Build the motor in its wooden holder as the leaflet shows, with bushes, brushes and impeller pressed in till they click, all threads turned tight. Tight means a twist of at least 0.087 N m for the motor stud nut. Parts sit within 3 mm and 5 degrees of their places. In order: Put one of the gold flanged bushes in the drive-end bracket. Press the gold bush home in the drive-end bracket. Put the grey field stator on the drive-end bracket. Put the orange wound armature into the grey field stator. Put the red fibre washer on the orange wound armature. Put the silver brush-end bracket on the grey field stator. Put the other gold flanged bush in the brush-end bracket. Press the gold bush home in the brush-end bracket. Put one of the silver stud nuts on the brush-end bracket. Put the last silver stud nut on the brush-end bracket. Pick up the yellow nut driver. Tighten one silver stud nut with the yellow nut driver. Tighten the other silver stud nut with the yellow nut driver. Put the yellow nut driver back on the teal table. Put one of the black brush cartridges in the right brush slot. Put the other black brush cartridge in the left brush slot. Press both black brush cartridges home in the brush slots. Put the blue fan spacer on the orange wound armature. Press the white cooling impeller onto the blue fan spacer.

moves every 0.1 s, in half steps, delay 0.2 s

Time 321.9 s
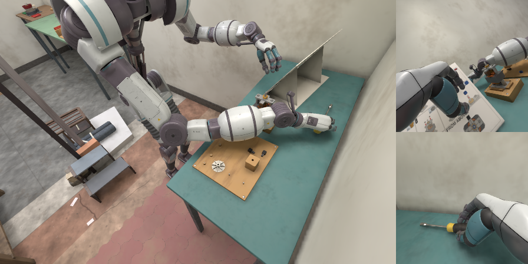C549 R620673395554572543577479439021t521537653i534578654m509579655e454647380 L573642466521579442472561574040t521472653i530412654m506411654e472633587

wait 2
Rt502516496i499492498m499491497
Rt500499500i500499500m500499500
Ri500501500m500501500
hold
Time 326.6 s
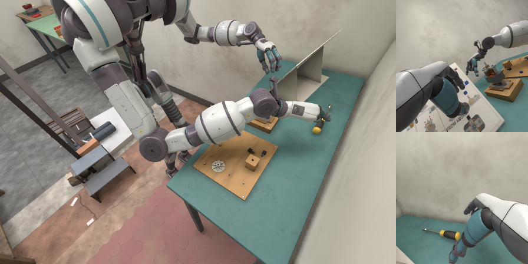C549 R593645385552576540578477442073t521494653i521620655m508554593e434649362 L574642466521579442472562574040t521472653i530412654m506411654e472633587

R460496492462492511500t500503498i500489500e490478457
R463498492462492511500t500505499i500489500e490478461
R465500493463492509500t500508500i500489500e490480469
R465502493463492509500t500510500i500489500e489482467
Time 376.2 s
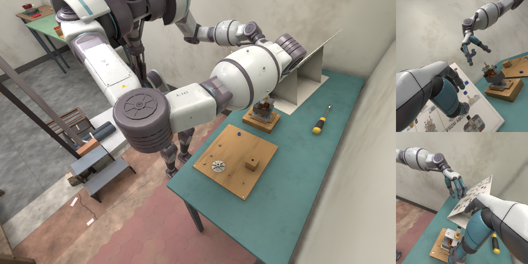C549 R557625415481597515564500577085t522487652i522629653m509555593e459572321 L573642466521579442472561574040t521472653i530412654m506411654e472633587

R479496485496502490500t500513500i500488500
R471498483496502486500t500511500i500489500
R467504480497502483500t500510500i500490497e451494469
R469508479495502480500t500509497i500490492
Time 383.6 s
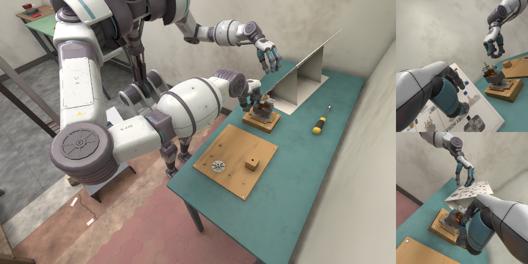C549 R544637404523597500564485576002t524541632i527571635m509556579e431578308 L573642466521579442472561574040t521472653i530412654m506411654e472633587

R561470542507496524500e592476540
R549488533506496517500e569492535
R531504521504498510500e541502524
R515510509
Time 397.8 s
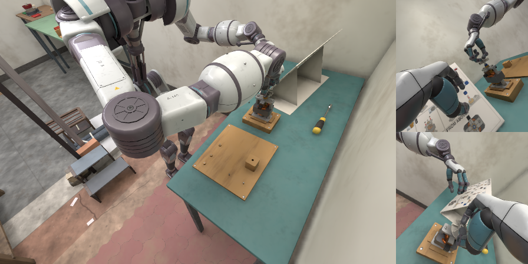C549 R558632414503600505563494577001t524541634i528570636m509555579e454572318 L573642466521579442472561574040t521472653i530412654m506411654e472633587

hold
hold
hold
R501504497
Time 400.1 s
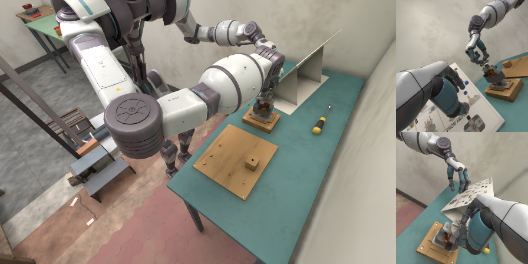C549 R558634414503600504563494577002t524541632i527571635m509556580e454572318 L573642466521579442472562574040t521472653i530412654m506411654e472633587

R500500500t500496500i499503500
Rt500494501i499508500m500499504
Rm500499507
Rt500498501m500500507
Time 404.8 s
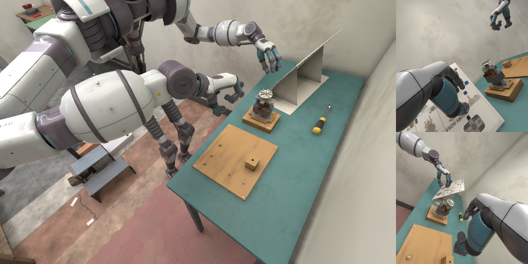C549 R513610371532595501578473556023t524528633i525588635m509554593e377562299 L573642466521579442472561574040t521472653i530412654m506411654e472633587

done
